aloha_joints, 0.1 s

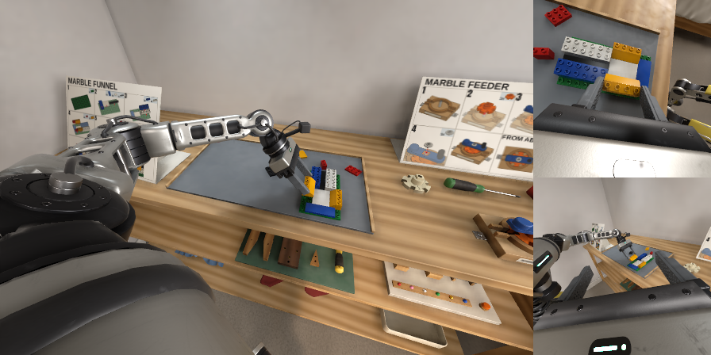R joints 26 41 18 116 -58 85 -32, 370 -212 1134, 18 98 -10, 98 -18 1, 110. L joints 51 68 -56 98 -77 57 -44, 486 260 869, 30 -58 -76, -89 -46 0, 63. Torso joints 356. Base. Head 43 40. Camera 102 58 1239, 56 52 -64, 68 -74 0
[0.889, 1.179, -0.980, 1.710, -1.341, 1.001, -0.776, 0.57, 0.458, 0.714, 0.320, 2.018, -1.007, 1.486, -0.562, 1.00, 0.356, 0.000, 0.000, 0.000, 0.744, 0.701]

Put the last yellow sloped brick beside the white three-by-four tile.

[0.882, 1.180, -0.981, 1.709, -1.341, 0.995, -0.782, 0.48, 0.458, 0.714, 0.319, 2.018, -1.007, 1.486, -0.562, 1.00, 0.356, 0.000, 0.000, 0.000, 0.742, 0.700]
